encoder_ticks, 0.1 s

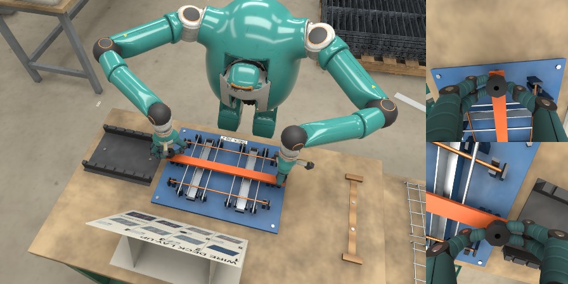R joints 89 66 -82 108 -89 77 -52, 444 -210 64, 0 0 -100, 40 -92 0, 29, tips 0 -24 129, 12 22 130, -12 23 130. L joints 72 60 -56 107 -96 95 53, 445 203 78, -1 -1 -100, 99 -14 -1, 28, tips 0 24 145, 12 -22 146, -12 -21 146. Torso joints 476. Base. Camera 1001 147 1045, -54 -18 -82, -26 96 -4
3061,2796,1111,3279,1041,2927,1451,29,0,-24,129,12,22,130,-12,23,130,2868,2728,1413,3268,953,3124,2649,28,0,24,145,12,-22,146,-12,-21,146,476,0,0,2048

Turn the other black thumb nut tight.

3058,2797,1115,3283,1034,2928,1774,14,0,-21,128,12,21,130,-12,20,129,2880,2735,1398,3275,958,3113,2326,13,0,7,139,12,-12,143,-12,-11,143,476,0,0,2048
